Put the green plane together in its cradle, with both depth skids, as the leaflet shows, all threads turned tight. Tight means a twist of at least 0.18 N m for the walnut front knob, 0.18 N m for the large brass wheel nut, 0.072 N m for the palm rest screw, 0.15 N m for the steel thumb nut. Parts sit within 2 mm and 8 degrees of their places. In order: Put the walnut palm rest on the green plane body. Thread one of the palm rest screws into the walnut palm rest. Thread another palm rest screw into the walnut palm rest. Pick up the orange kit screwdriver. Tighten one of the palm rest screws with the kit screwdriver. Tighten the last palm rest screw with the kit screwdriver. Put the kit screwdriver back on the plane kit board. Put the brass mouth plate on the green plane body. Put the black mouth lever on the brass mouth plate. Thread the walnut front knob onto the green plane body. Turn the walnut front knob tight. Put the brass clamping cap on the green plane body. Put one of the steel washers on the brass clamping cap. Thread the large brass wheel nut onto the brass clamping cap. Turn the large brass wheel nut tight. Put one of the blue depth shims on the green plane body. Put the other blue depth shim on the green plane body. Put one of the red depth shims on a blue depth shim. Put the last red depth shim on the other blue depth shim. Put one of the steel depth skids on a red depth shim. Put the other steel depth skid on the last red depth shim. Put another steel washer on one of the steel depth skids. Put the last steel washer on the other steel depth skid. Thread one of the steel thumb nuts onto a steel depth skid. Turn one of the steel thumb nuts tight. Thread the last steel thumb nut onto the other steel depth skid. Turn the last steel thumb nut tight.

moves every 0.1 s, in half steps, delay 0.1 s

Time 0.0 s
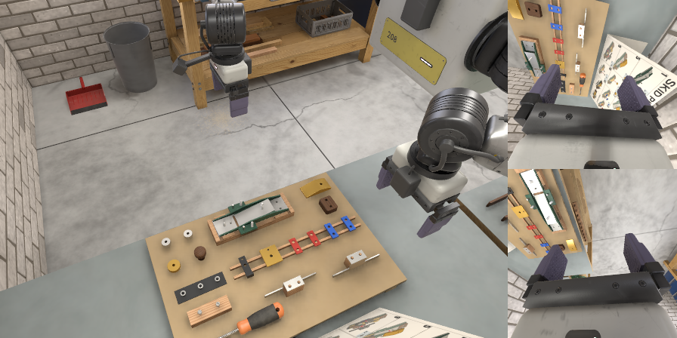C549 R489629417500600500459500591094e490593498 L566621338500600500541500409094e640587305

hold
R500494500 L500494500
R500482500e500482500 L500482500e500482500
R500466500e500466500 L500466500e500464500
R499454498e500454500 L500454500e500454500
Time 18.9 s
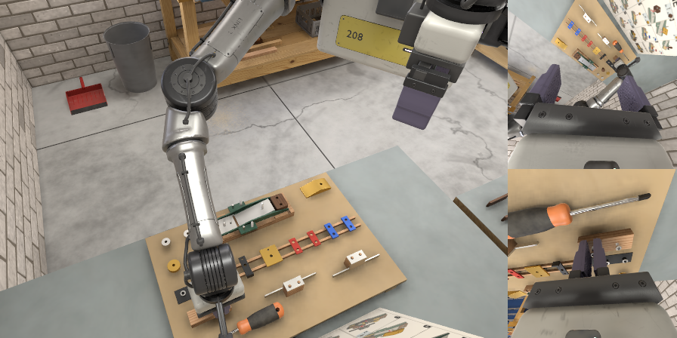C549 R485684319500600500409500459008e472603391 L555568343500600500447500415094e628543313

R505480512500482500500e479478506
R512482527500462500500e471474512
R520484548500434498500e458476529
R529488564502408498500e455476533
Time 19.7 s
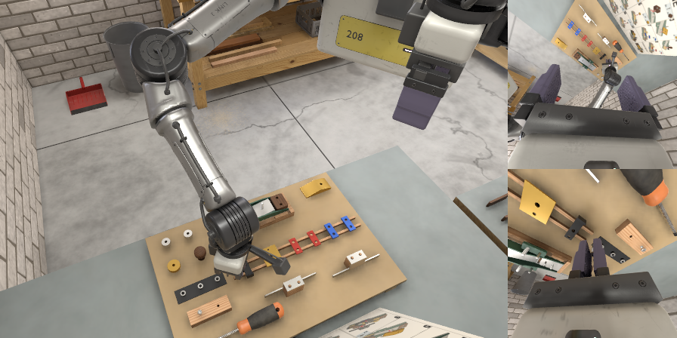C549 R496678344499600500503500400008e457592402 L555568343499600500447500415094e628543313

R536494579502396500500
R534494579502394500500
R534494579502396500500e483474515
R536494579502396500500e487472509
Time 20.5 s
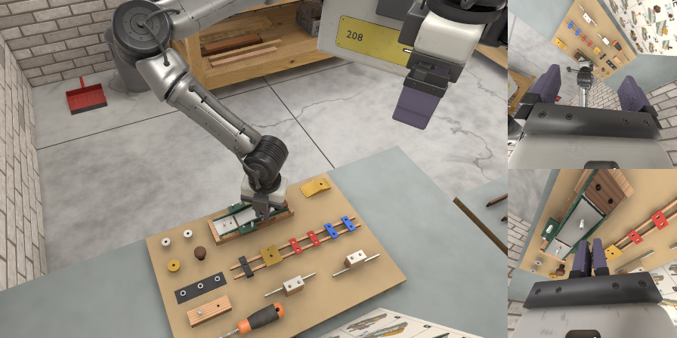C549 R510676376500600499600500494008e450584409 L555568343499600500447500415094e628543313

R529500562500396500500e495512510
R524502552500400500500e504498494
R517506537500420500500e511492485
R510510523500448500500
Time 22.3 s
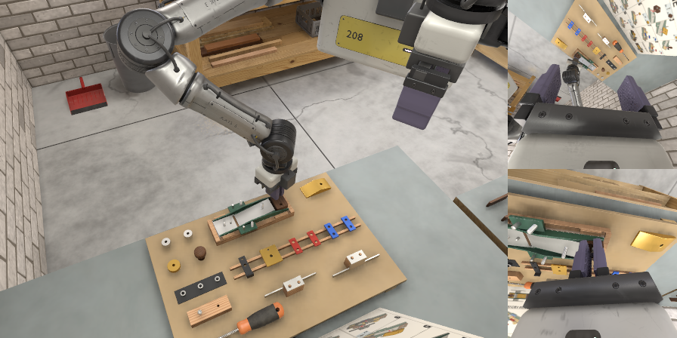C549 R516682389500600499572500570008e452588407 L555568343500600500447500415094e628543313

R500508500
R500504500
hold
hold
R504502502500550500500e485548539
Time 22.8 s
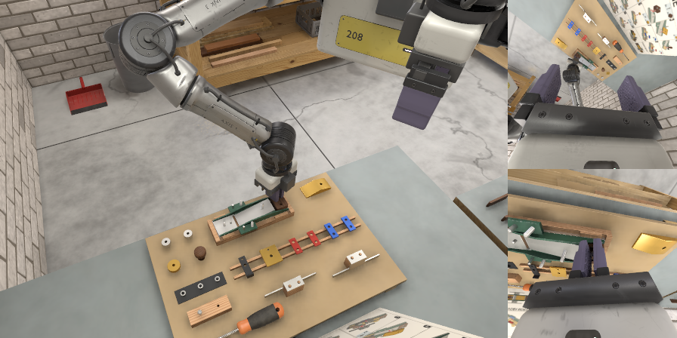C549 R516683389500600499572500570008e452589407 L555568343500600500447500415094e628543313

R508502505500600500500
R508502505500620500500
R510502501500620500500
R510502499500620500500
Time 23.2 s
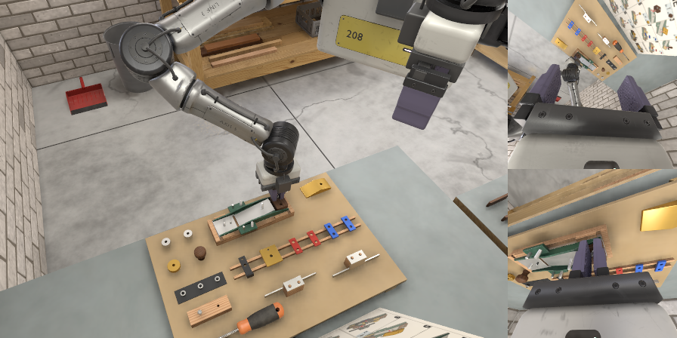C549 R518683390499600499600501497008e449602418 L555568343500600500447500415094e628543313

R508502497500620500500
R508502497500620500500
R506502494500620500500
R505502492500620500500
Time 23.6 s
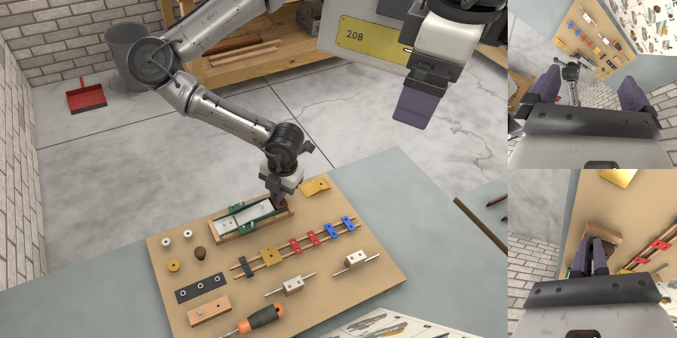C549 R519683389499600500568501427008e450613425 L555568343500600500447500415094e628543313

R505502492498620500500
R503502492498620500500
R501502492500620498500
R499502492500620498500
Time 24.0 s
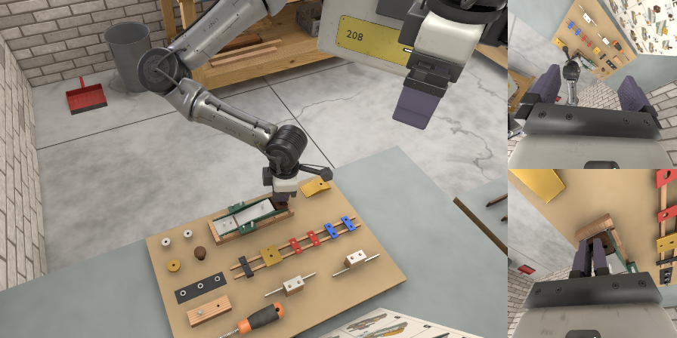C549 R520683387499600501486501401008e453623431 L555568343500600500447500415094e628543313

R496502494500620500500
R494502494500616500500e514534529
R494502496500614500500e510524523
R492502497500616500500
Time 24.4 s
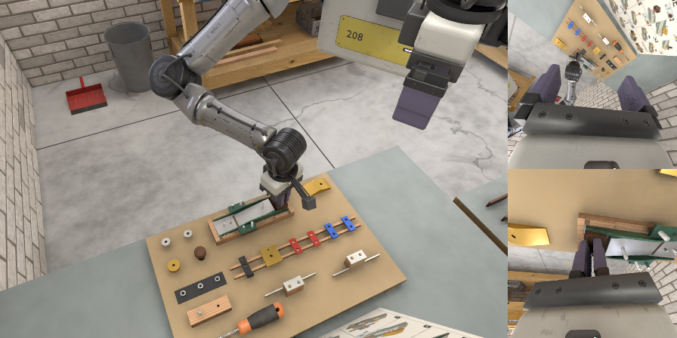C549 R519683385500600501409501458008e456630437 L555568343500600500447500415094e628543313

R492502499500618500500e516530531
R492502501498620500500e518532533
R492502503498620500500
R494502506500620500500
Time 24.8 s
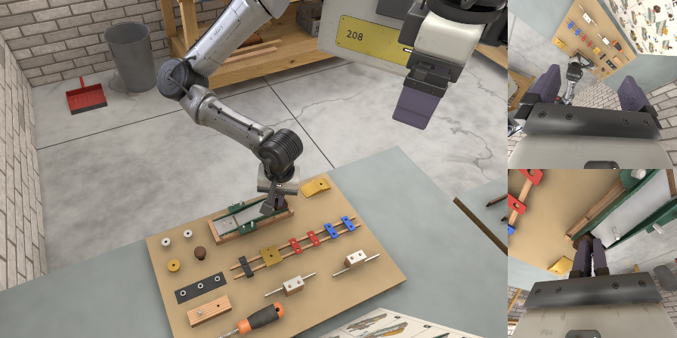C549 R517683385501600500410501545008e460637445 L555568343500600500447500415094e628543313

R496502506500618500500
R497502508500618500500
R497502508500612500500e535536535
R500502506500574500500e522522522
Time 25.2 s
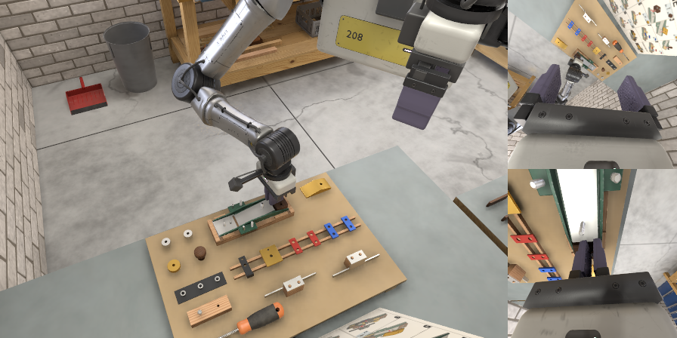C549 R515683387501600500477500597008e468646453 L555568343500600500447500415094e628543313

R500500502500528500500
hold
hold
R502500500500500500507
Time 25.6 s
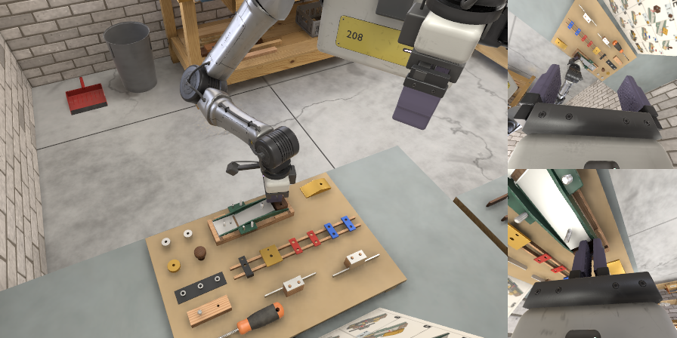C549 R515683387501600500490500599008e469647454 L555568343500600500447500415094e628543313

hold
hold
hold
R500498500
R498490500
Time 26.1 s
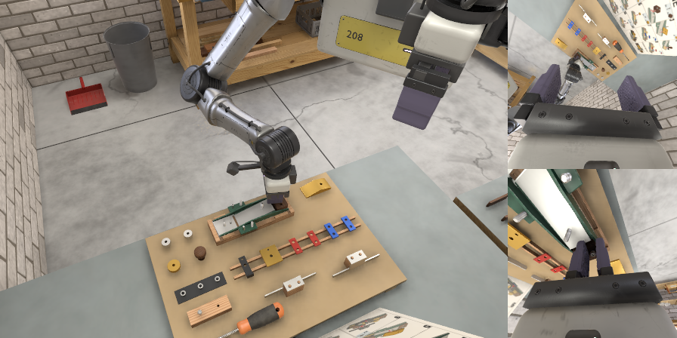C549 R516683387501600500490500599015e469647454 L555568343500600500447500415094e628543313

R495478492500502500509
R484462475500508500500
R468462447500516500500
R450480418500524500500
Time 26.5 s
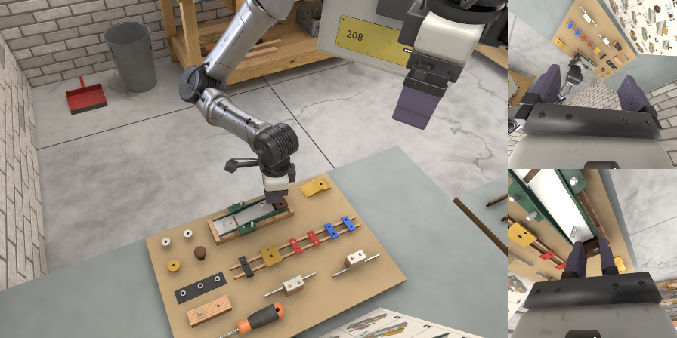C549 R513677383501600500494500600024e468646449 L555568343500600500447500415094e628543313

R436498397500530500500
R432508391500534500500e507486432
R430514388500534500500e509482429
R430516388500534502500e516480425
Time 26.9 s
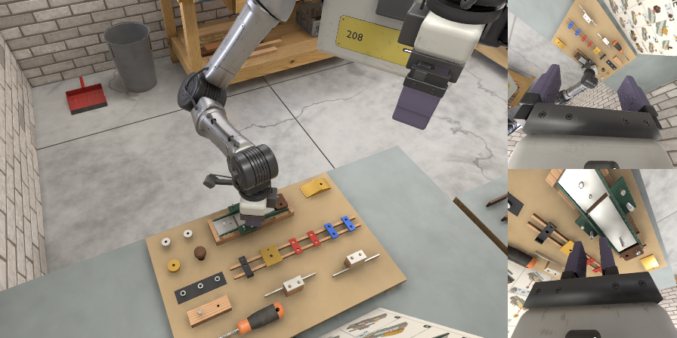C549 R500677362501600500517500599024e470643434 L555568343500600500447500415094e628543313

R432518389498534502500e520478421
R432518389498534502500e522472415
R430516390498534502500
R432514393498534502500
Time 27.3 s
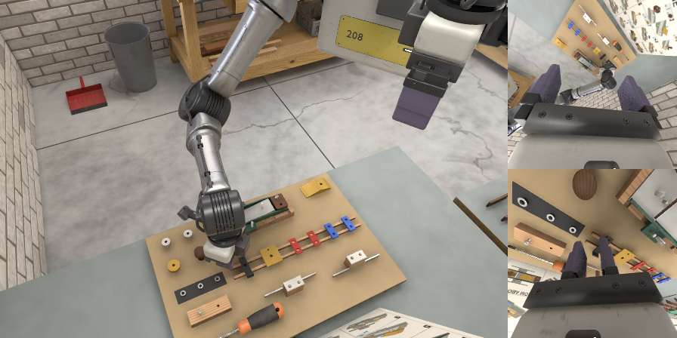C549 R483681335501600500544500590024e475637416 L555568343500600500447500415094e628543313

R441514405500530500500
R457512429500520502500
R473508458498512502500
R487504485498506502500
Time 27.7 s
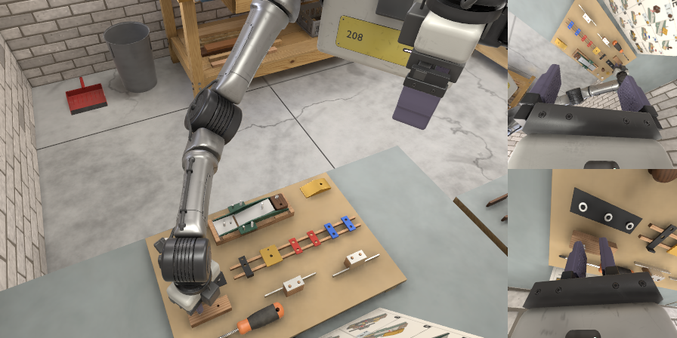C549 R473683319501600500558499581024e482627400 L555568343500600500447499415094e628543313

R496502498
hold
hold
hold
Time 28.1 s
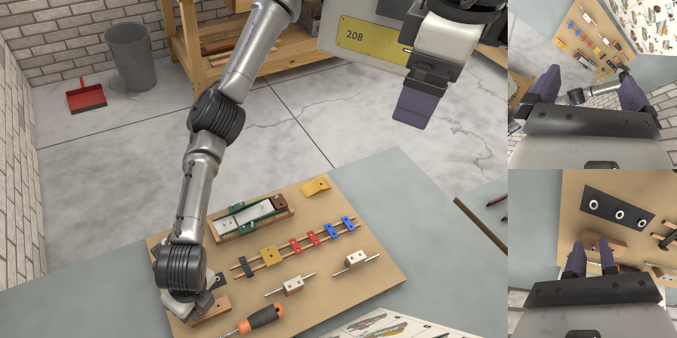C549 R473683318500600499559500581024e482627399 L555568343500600500447500415094e628543313

hold
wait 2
R500508500
R498516502502498500500
R500518502
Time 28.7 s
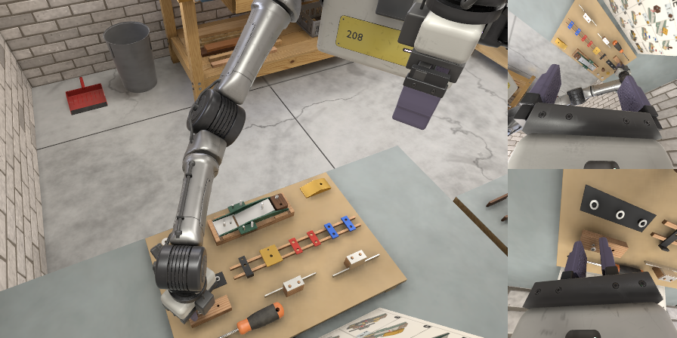C549 R473685319500600500558500581024e483627399 L555568343500600500447500415094e628543313

R500512500
R500508500
hold
hold
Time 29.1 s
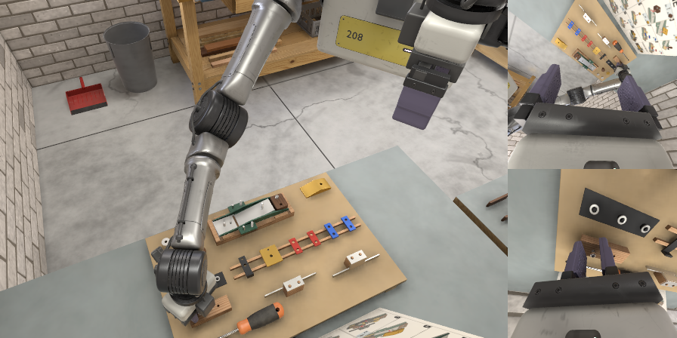C549 R473687319500600500558500581024e484627398 L555568343500600500447500415094e628543313

R500500498500500500494
hold
hold
hold
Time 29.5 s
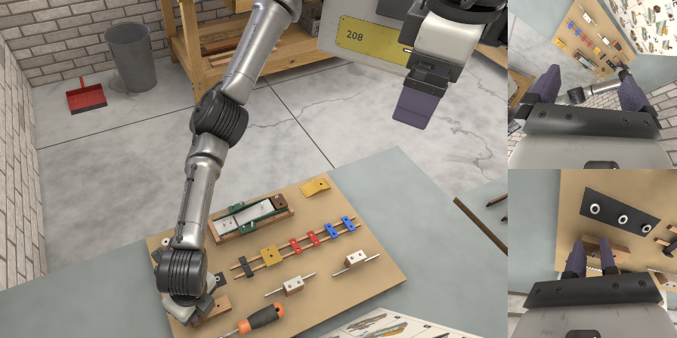C549 R473687318500600500558500581018e484627398 L555568343500600500447500415094e628543313

R500500502500500500494
hold
R500500500500500500496
hold
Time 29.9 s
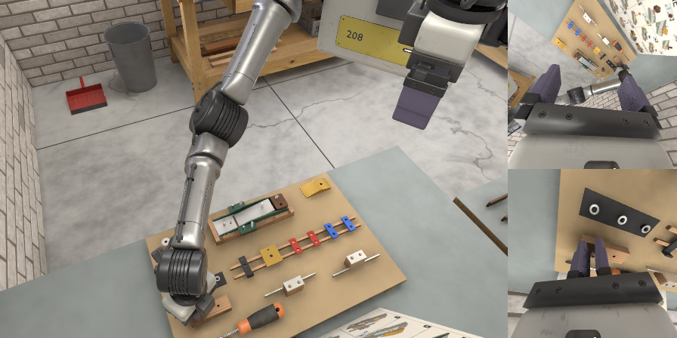C549 R473687319500600500558500581008e484627398 L555568343500600500447500415094e628543313

R500500500500500500497
R500500500
hold
hold
R500492500
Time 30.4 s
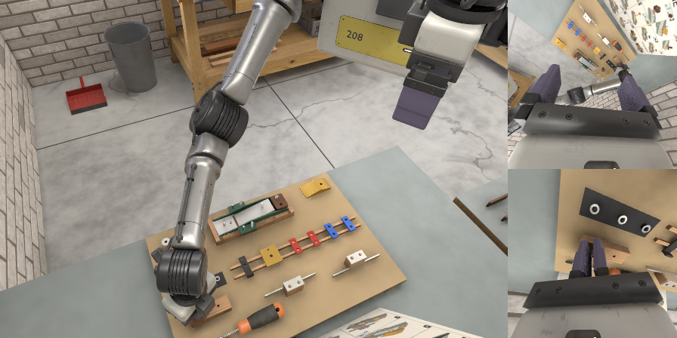C549 R473687318500600500558499581008e484627398 L555568343500600500447500415094e628543313

R500484500
R500480500
R502480502500498500500
R513480517500484500500
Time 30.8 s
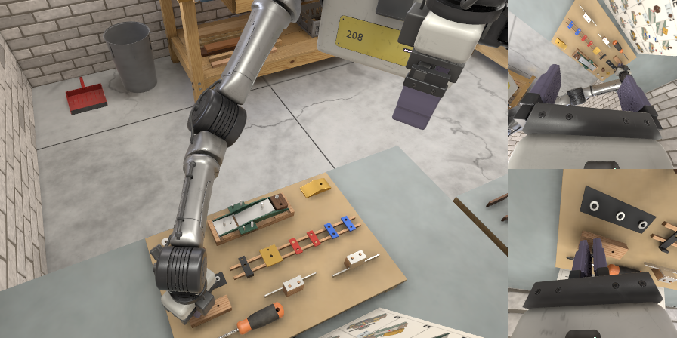C549 R473682319500600500556500583008e482627399 L555568343500600500447500415094e628543313

R527480538500464500500e466522546
R546484562500434500500
R560488579500410500500
R568492585502400500500
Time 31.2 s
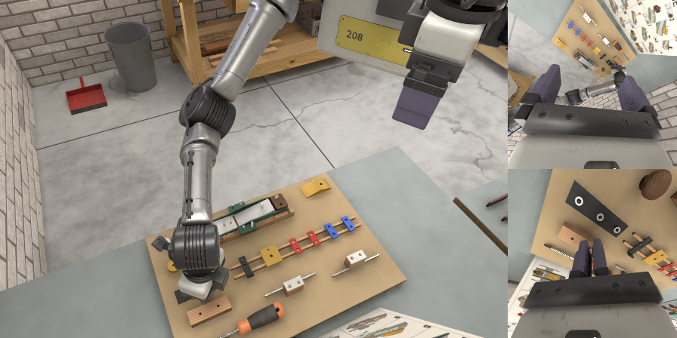C549 R484679333499600499507501600008e474633412 L555568343500600500447500415094e628543313

R570492587502396498500e459512565
R570492587502396498500e459504559
R568494587502396498500e464500551
R570494587502396498500e469496544
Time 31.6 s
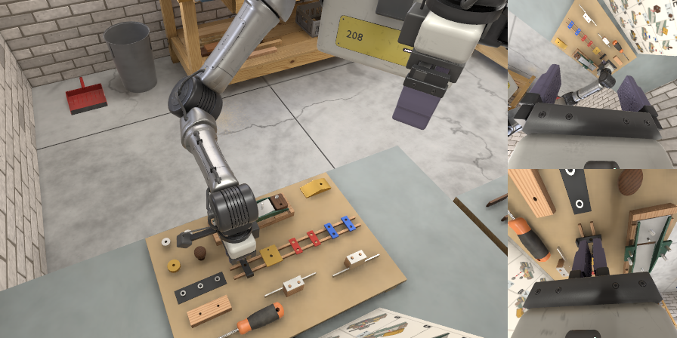C549 R499677352500600500435500576008e466635425 L555568343500600500447500415094e628543313

R570494587502398500500e471492538
R570494587500398500500e476490530
R568494587502396498500e478488524
R562496579502396498500e481486513
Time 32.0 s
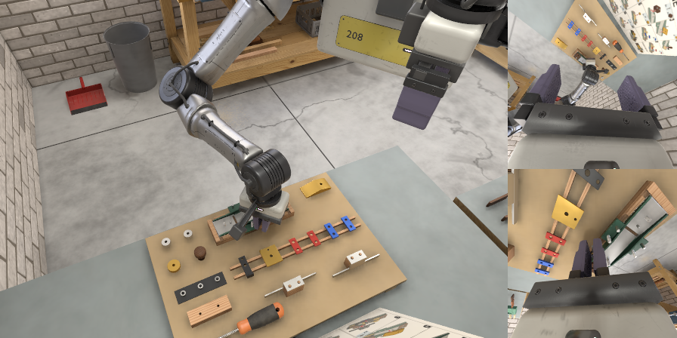C549 R512676368500600500402500519008e461633432 L555568343500600500447500415094e628543313

R553500566502402500500
R539506547500422500500
R524510530500448500500
R511508515502474500500
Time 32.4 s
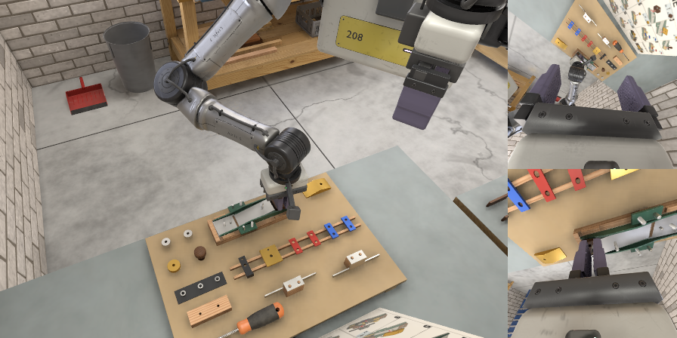C549 R520677380499600499408499462008e458631433 L555568343500600500447500415094e628543313

R506502504
R502500500500500498500
hold
hold
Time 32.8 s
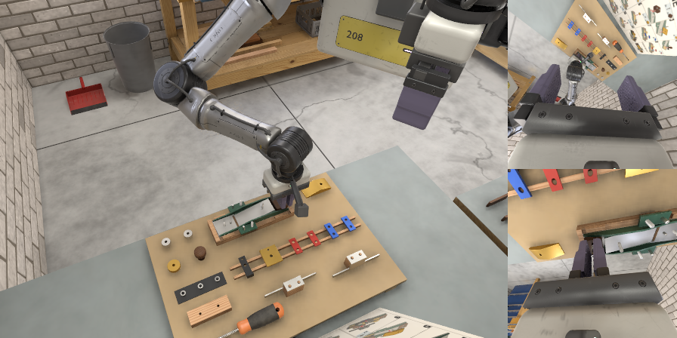C549 R521677380500600500409500458008e458631433 L555568343500600500447500415094e628543313

hold
hold
R500510500
R500520500500500502500
R500524500
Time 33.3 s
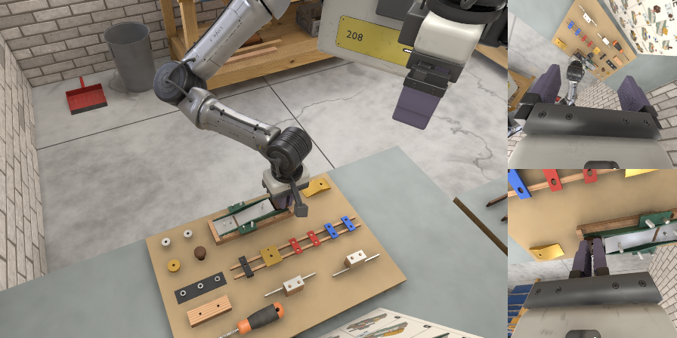C549 R521679380500600500409500458008e459632433 L555568343500600500447500415094e628543313

R500522500
R498516500
R500508498
R500504500
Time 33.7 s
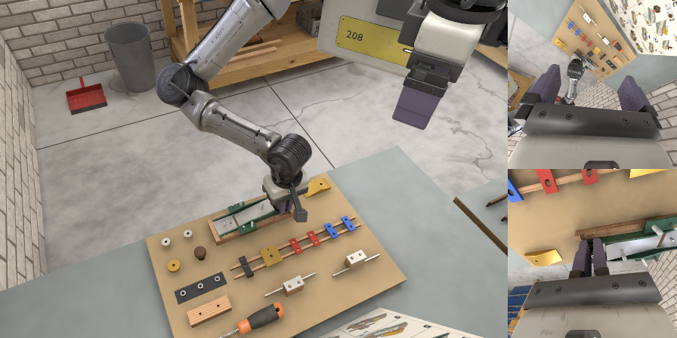C549 R521683380499600500409499458008e460633434 L555568343500600500447500415094e628543313

hold
hold
R500502498500500500507
hold
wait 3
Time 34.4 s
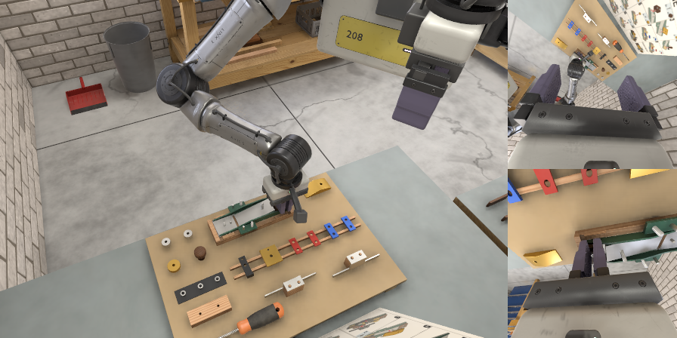C549 R521683380499600500409499458011e460633434 L555568343500600500447500415094e628543313

R500500500
R500494502
R500486500
R495482484500494500537
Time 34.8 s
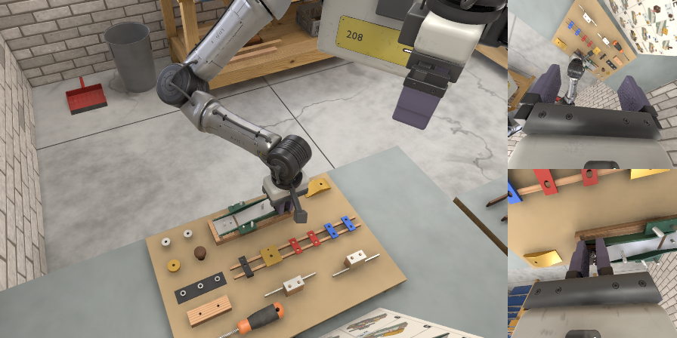C549 R521682380499600500409499458015e459633434 L555568343500600500447500415094e628543313

R487482455500480500500
R478488420500456500500
R470496389502432500500
R465502375502418500500
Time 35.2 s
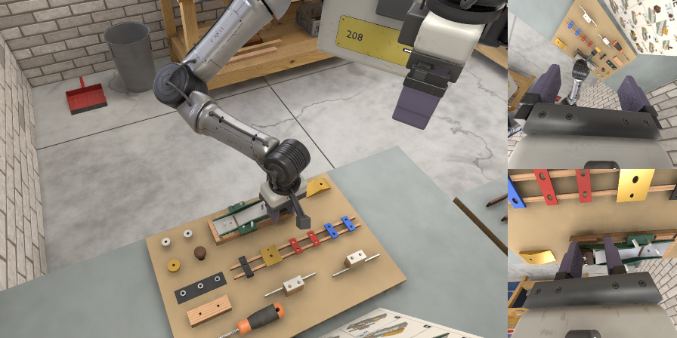C549 R518679368499600500421500438046e460627422 L555568343500600500447500415094e628543313

R466502371500414500500
R466504371500414500500
R466506371500414500500
R467506377498412500500
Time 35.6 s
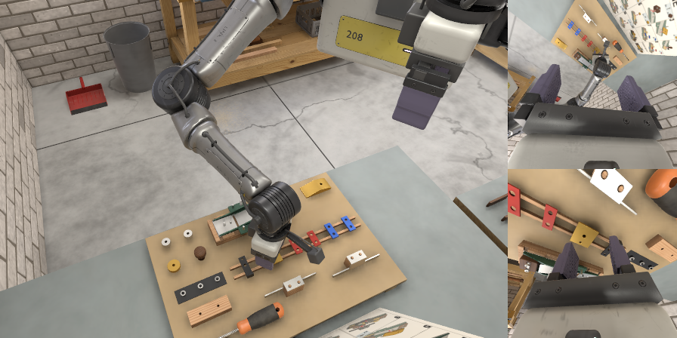C549 R510680340499600501474501403052e467618404 L555568343500600500447500415094e628543313

R469508385498412500500
R473512404498424500500
R483518431500446500500
R489516461500468500500
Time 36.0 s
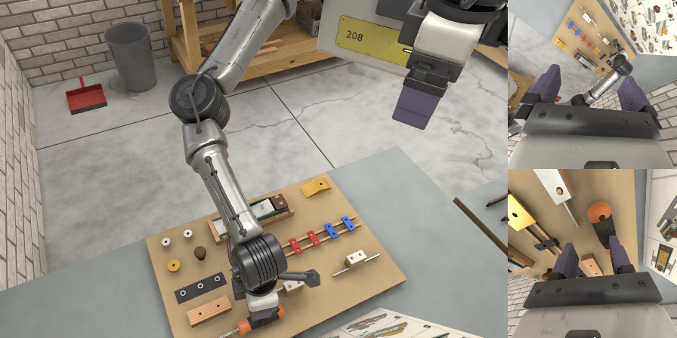C549 R503683315500600500535500406052e481613390 L555568343500600500447499415094e628543313

R495510486
hold
hold
hold
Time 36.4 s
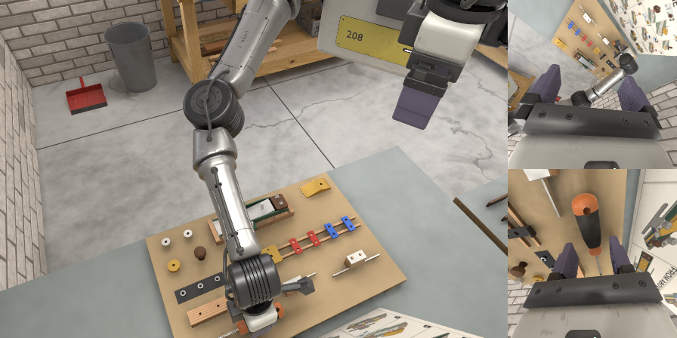C549 R503684313500600500541500409052e483613389 L555568343500600500447500415094e628543313

hold
hold
hold
R502512500
R502526500
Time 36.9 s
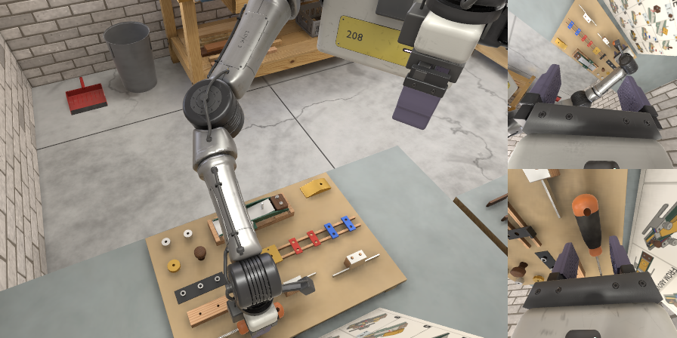C549 R503685313500600500540500409052e484614389 L555568343500600500447500415094e628543313

R502532500
R502530498
R500526500
R500518500
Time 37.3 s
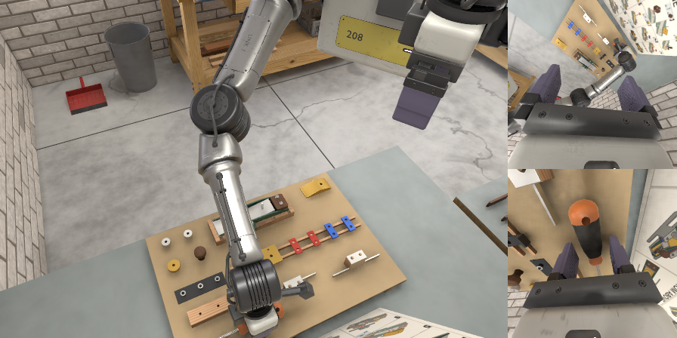C549 R503691313500600500540500409052e488617388 L555568343500600500447500415094e628543313

R500508500
hold
hold
R500500500500500502469
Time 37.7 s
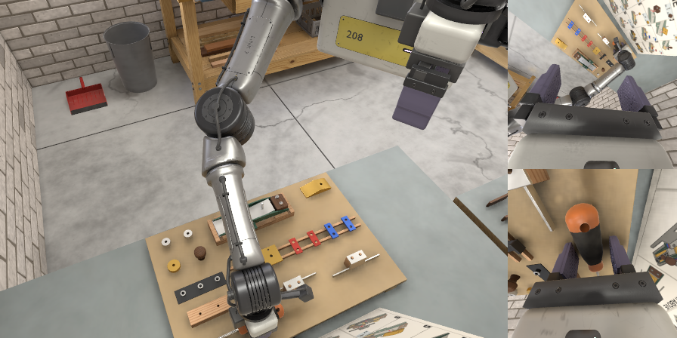C549 R503692313500600500540500409052e489617388 L555568343500600500447500415094e628543313

hold
hold
hold
hold
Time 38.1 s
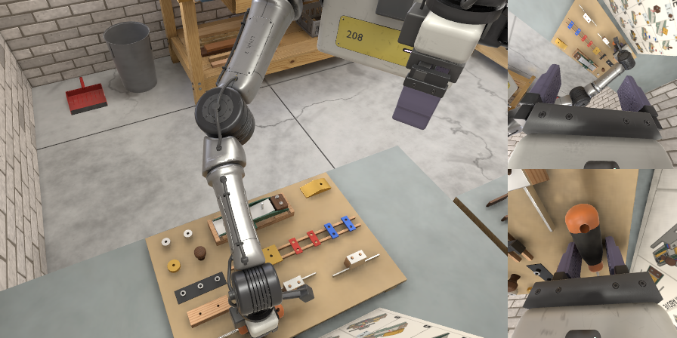C549 R503692313499600500540500409033e489617388 L555568343500600500447500415094e628543313

hold
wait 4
R500494500
R500486502500500498500
R503472518497504492500e452488518
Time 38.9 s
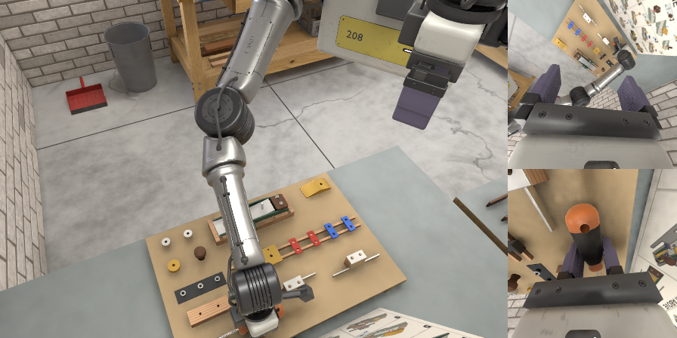C549 R503692313500600500541500409032e487617389 L555568343500600500447500415094e628543313

R507458539495510484500 L498502502500500500460
R507446565492518473500 L489514515502498502460
R514438585491526461500 L478528528502498504460
R517432600491530455500 L462544545504496506500
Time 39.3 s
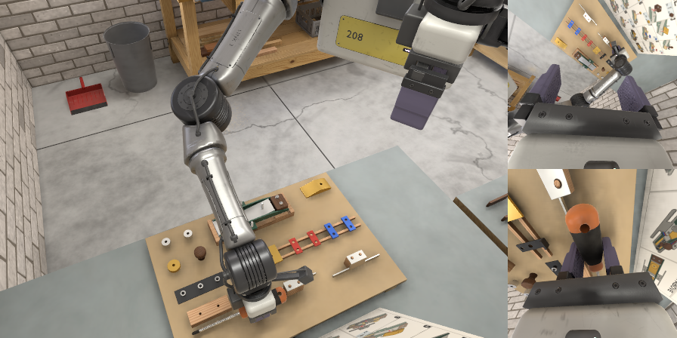C549 R505682323514599494530490405032e467616403 L553570345498600500448499415090e625544312

R516430602494530451500 L451558561503494510467
R516430602496528450500 L447568568505492512500
R518428602496526450500e437504624 L444570572505492512500
R516428604498524450500 L442570572505492510500
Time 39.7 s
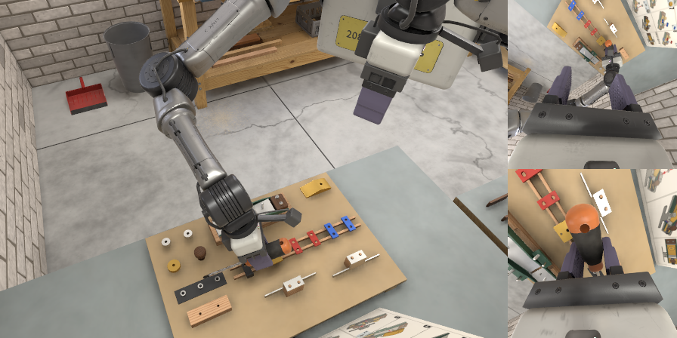C549 R509667345545588483504479402032e451618429 L543583358491600503452498412054e612550312

R516426604502524448500 L442570572507492511500e423526510
R516426604504522448500 L442570572507492513500
R516426602504520446500 L445568570505494512500
R515432597506518446500 L452562557505494512500
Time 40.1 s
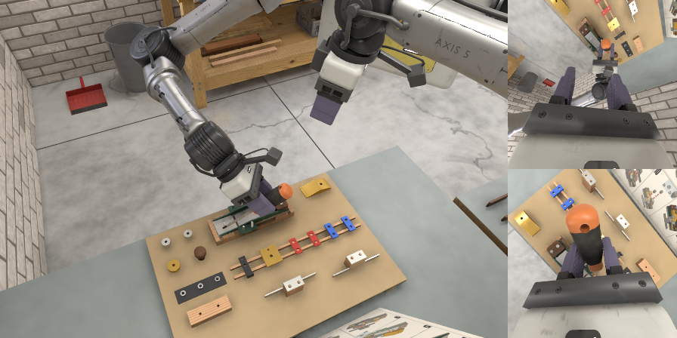C549 R512649370573563473477485404032e443617456 L529601375481598507457498410052e595556315

R511440589508516448500 L461554543507492511500
R509458567507512458500 L470552532507492511500
R507476547504508470500 L472552526507492511500
R504490524501504484500 L477546518505494510500
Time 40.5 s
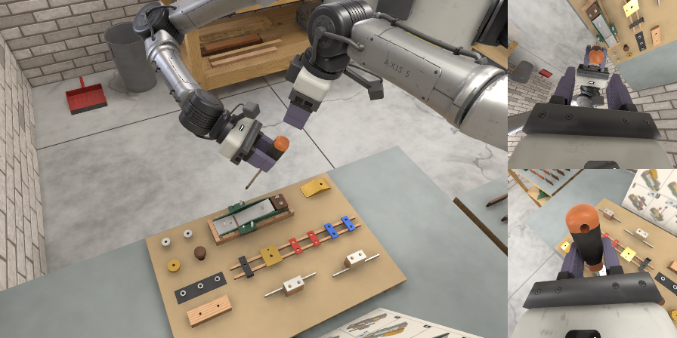C549 R514640384585542468466497406032e443614475 L522611383474596510462499407052e587566317

R501498508 L483538511504496506500
L492522503
hold
hold
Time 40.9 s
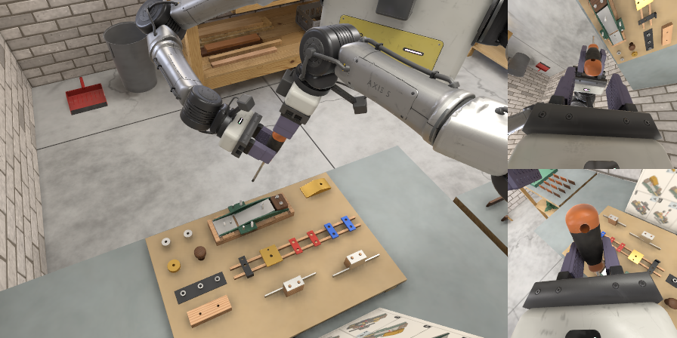C549 R515639386586538467465499406032e443614477 L519618385470595511465500406052e585570317

L500500500
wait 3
L494520502498500502500
L486542503
L482554505
